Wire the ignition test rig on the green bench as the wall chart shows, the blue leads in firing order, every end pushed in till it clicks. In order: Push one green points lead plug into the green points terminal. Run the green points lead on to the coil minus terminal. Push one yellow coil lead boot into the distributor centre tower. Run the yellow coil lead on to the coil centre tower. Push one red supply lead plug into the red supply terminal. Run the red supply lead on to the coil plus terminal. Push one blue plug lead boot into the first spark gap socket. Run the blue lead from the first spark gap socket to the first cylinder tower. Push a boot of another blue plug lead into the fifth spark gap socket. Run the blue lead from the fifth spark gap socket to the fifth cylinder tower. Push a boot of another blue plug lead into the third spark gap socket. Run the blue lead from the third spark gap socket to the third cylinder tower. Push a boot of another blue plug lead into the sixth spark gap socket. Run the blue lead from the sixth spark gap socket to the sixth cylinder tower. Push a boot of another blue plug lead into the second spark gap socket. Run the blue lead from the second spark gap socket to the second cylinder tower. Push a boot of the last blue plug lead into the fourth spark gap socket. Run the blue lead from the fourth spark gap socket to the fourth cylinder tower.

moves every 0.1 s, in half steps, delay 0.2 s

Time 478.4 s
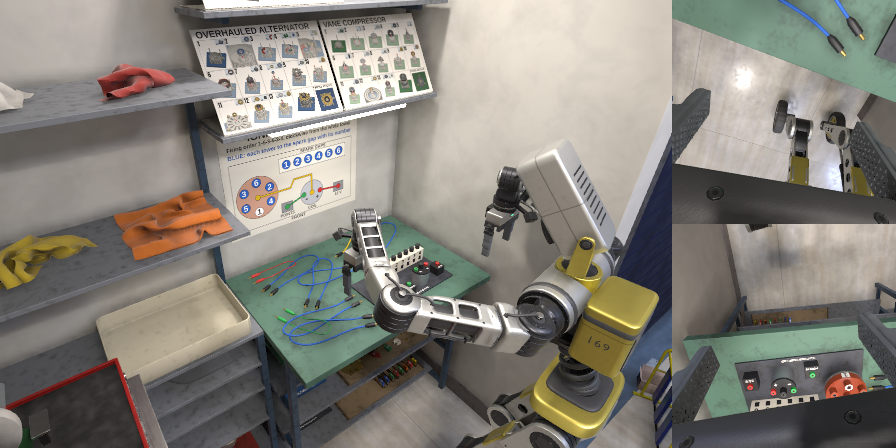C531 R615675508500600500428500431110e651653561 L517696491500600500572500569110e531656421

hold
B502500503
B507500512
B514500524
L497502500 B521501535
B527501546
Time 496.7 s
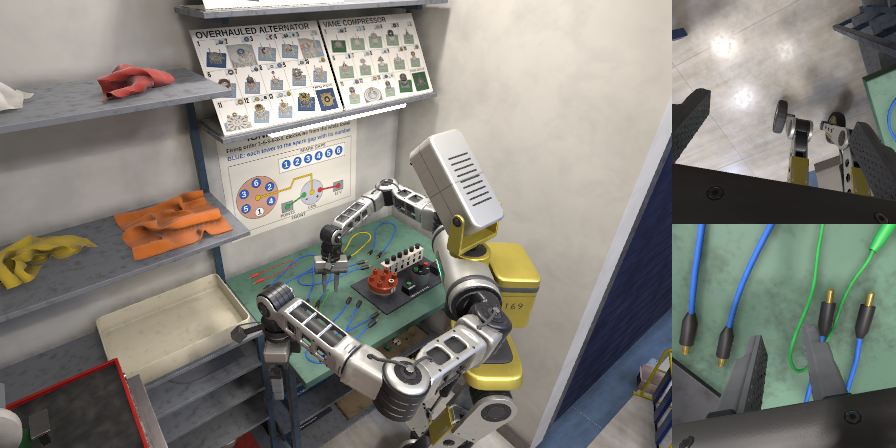C531 R491743538496599484401494490029e544673594 L468696410500600500504500600110e527656370

R470492483455534507500
R470492483457534508500
R469494485457534508500
R469494485457532508500
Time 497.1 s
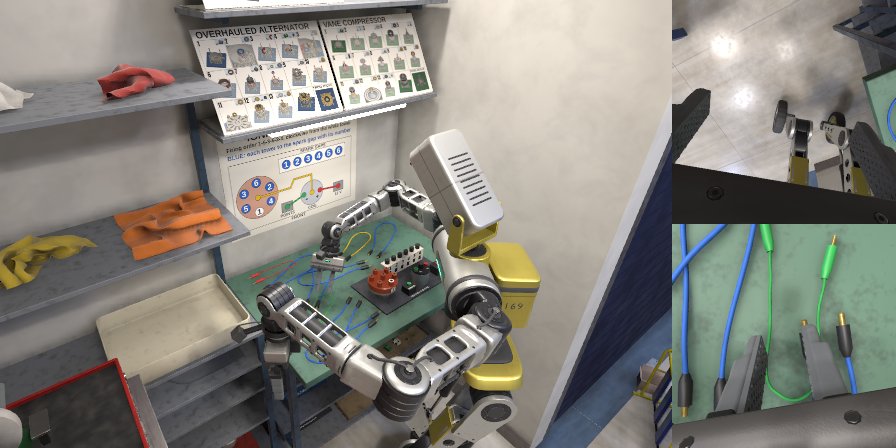C531 R485741534483588455402490518029e552676598 L468696410500600500504500600110e527656370

R468496486460532507500
R471498489464530508500
R474500488468524506500
R478506486476518505500
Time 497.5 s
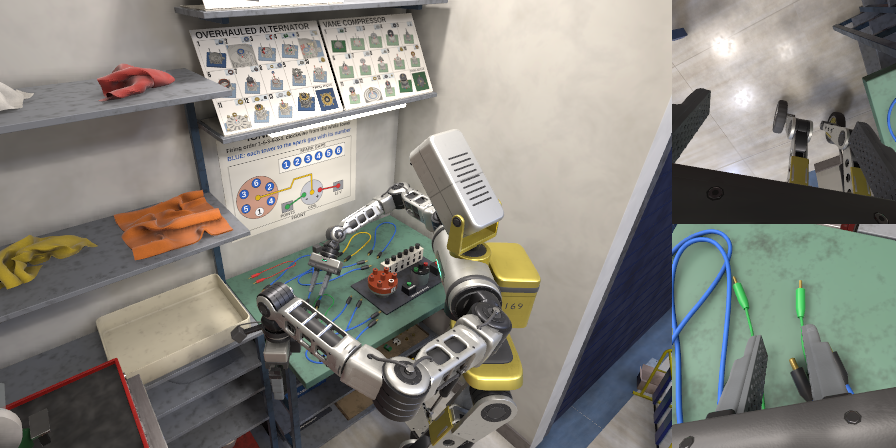C531 R478740531465570437410495544029e557680600 L468696410500600500504500600110e527656370

R482512484483512503500e489512494
R490508490490506503500e492506497
R497502498
hold
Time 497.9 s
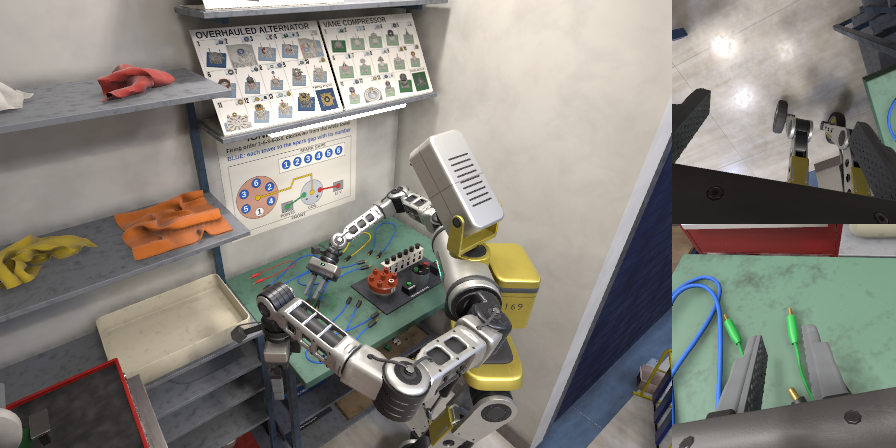C531 R474742528456558431416500555029e557683599 L468697410500600500504500600110e527656370

hold
R489526482501502498495
R476552465
R471562459500502500500
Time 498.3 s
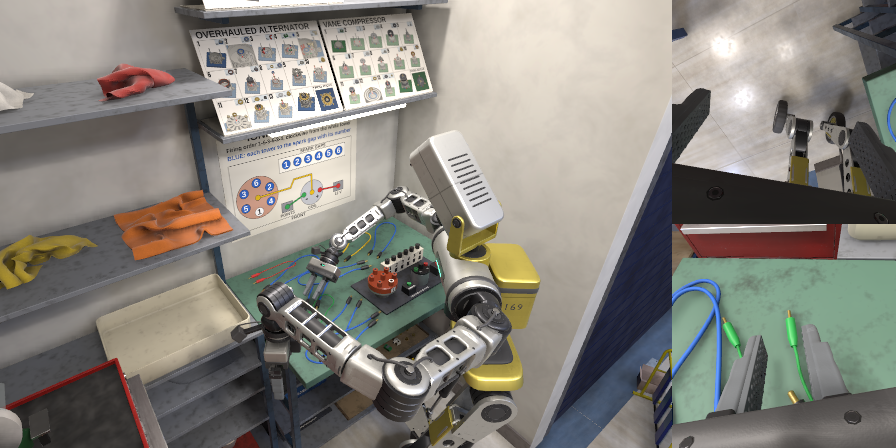C531 R473742528455557432417500555029e557684599 L468696410500600500504500600110e527656370

R475556464500504500500
R481544471
R485534479
R490522487
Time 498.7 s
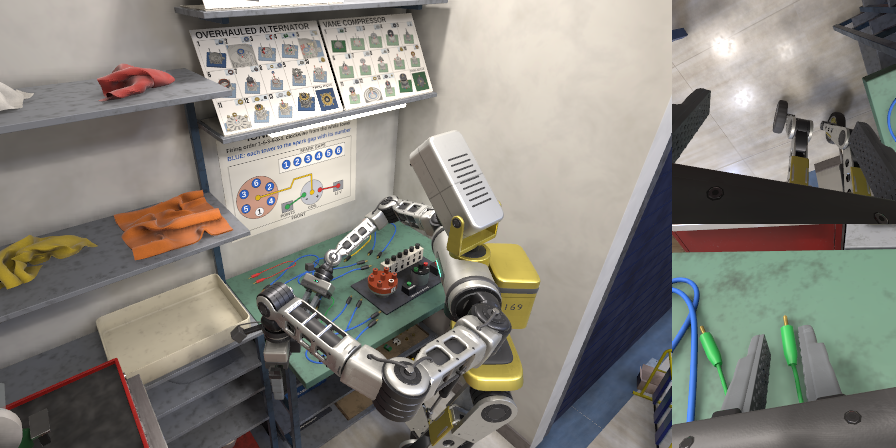C531 R468754519454557432418500557024e548691593 L468696410500600500504500600110e527656370

R495510494
R497502498
hold
hold
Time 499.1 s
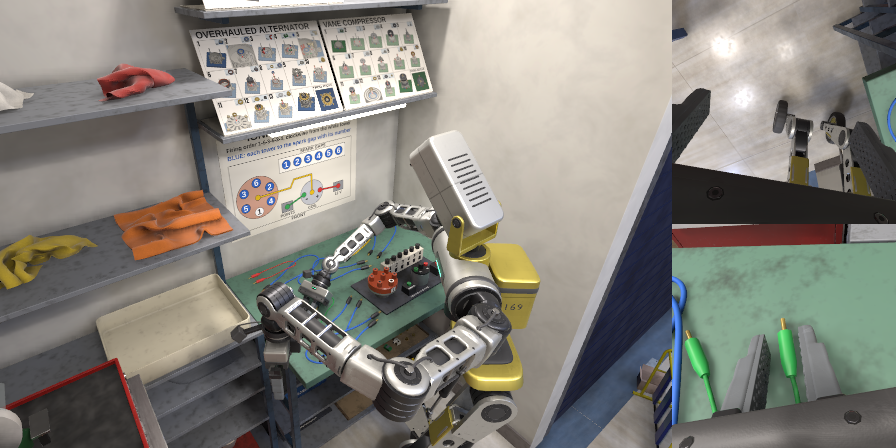C531 R466758517453557433418500557024e545694590 L468696410500600500504500600110e527656370

hold
R500500500500500500476
hold
hold
hold
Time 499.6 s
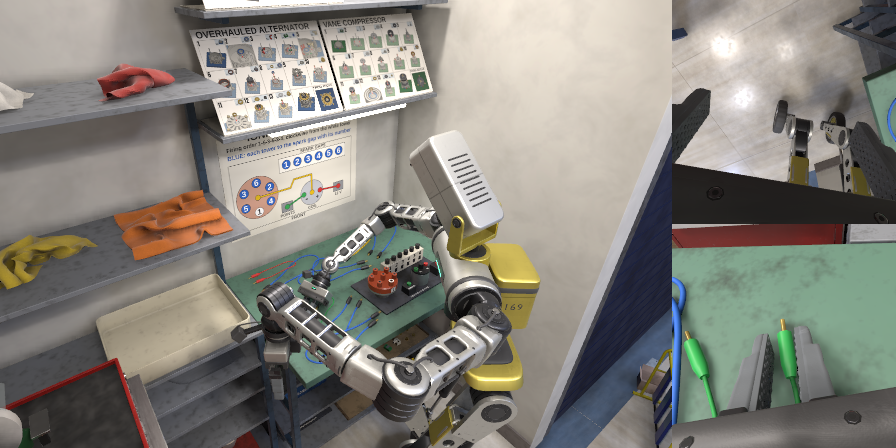C531 R465758517453557433418500557010e545694590 L468696410500600500504500600110e527656370

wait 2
R498478496
R496454495
R493434502500504500500
R494428518500506500500
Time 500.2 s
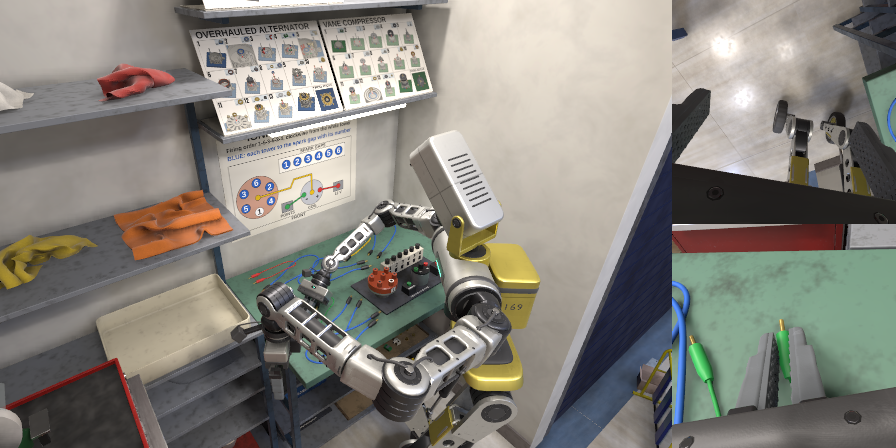C531 R465755516453557433418500557010e545693590 L468696410500600500504500600110e527656370

R495422551500512503500
R500424584500520503500
R505428604499524502500
R511436610499526502500
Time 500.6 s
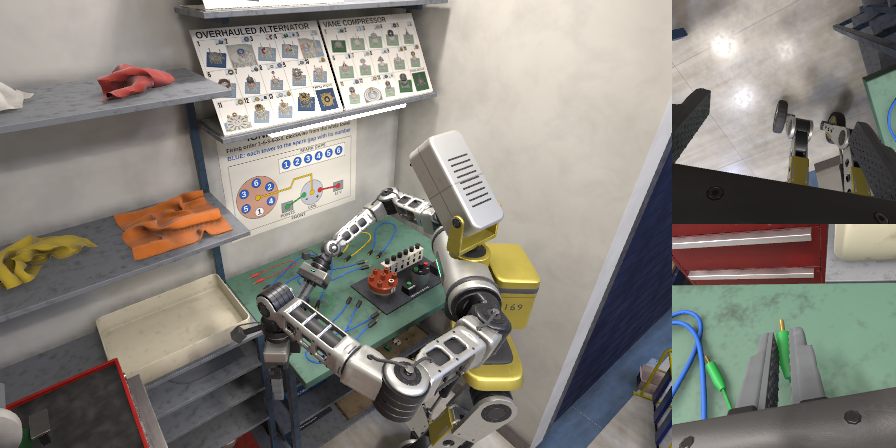C531 R464739524448557437422499563010e547683595 L468696410500600500504500600110e527656370

R516442613498528499500
R523448614498530496500
R530452614499530492500
R538456610500532487500
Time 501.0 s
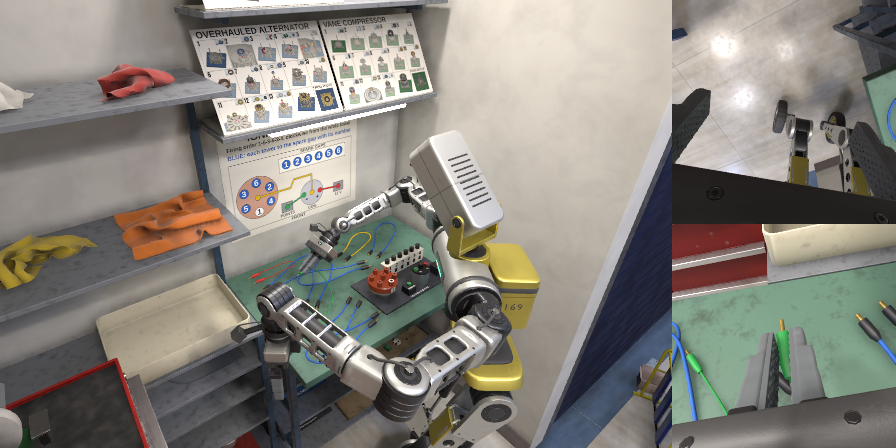C531 R467726548436557448437500577010e564675603 L468696410500600500504500600110e527656370

R547460604499534482500
R556466596497536478500
R564472585496536472500
R574478572497534468500
